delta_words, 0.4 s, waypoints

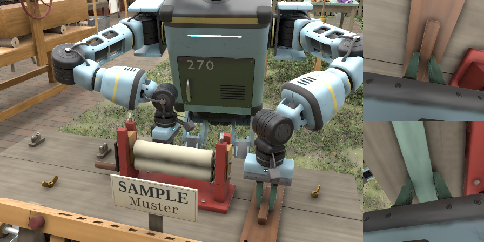R -52 566 1016, 0 100 0, -32 0 -95, 40. L 202 550 758, 0 100 0, -95 0 33, 20. Base. Camera 581, -1 39 92, 100 1 0

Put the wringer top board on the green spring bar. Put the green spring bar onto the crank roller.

R up 14 tipaway 0 close 10 L down 1 tipaway 0 close 20 B500500500
